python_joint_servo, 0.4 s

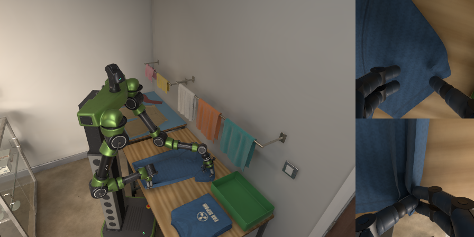R joints -32 -30 124 37 -93 92, 210 -73 32, 2 -5 -100, 53 -85 6, 0, tips 0 -4 140, 12 6 144, -12 6 144. L joints -11 26 66 23 -58 136, 673 79 48, 5 5 -100, 68 -73 0, 38, tips 0 28 146, 12 -27 147, -12 -27 147. Torso joints 657. Base. Camera 461 -1145 1349, -3 84 -54, 100 5 3
right.servo_j([-0.560, -0.523, 2.157, 0.640, -1.625, 1.614])
right.gripper.move(0.000)
right.move_thumb(0.000, -0.004, 0.140)
right.move_index(0.012, 0.006, 0.144)
right.move_middle(-0.012, 0.006, 0.144)
left.servo_j([-0.186, 0.453, 1.151, 0.410, -1.019, 2.366])
left.gripper.move(0.038)
left.move_thumb(0.000, 0.028, 0.146)
left.move_index(0.012, -0.027, 0.147)
left.move_middle(-0.012, -0.027, 0.147)
torso.move(0.657)
base.move(0.000, 0.000, 0.000)

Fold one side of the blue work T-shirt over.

right.move_thumb(0.000, 0.018, 0.126)
right.move_index(0.012, -0.013, 0.134)
right.move_middle(-0.012, -0.013, 0.134)
left.servo_j([-0.184, 0.510, 1.023, 0.441, -1.013, 2.343])
left.gripper.move(0.047)
left.move_thumb(0.000, 0.033, 0.146)
left.move_index(0.012, -0.032, 0.147)
left.move_middle(-0.012, -0.031, 0.147)
